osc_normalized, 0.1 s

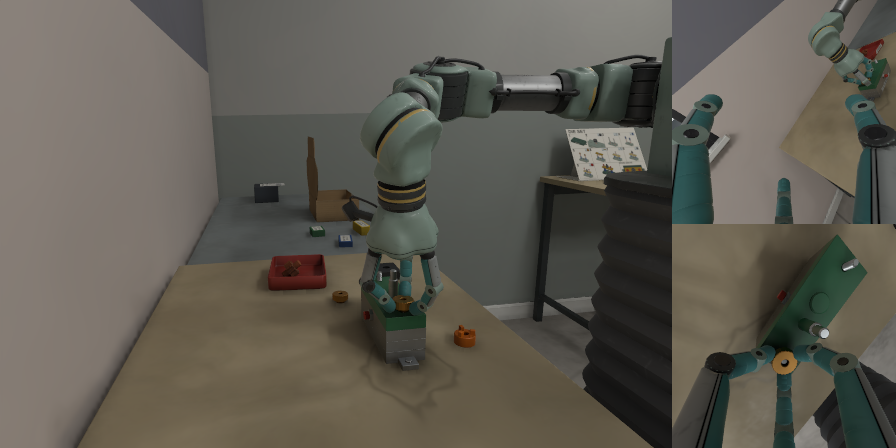R 525 -87 89, -11 -21 -97, -99 -7 12, 24, tips 0 -20 146, 18 10 146, -17 10 146. L 417 309 325, 79 -61 -11, -61 -76 -21, 142, tips 0 82 147, 71 -41 147, -71 -41 147. Base. Camera 725 465 337, -18 -96 -23, -98 19 -2

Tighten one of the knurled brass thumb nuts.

[-0.002, -0.001, 0.000, 0.004, 0.000, -0.343, 0.87, 0.000, -0.012, 0.009, 0.016, 0.009, 0.012, -0.018, 0.009, 0.012, 0.000, 0.000, 0.000, 0.000, 0.000, 0.000, -1.00, 0.000, 0.000, 0.000, 0.000, 0.000, 0.000, 0.000, 0.000, 0.000, 0.000, 0.000, 0.000]
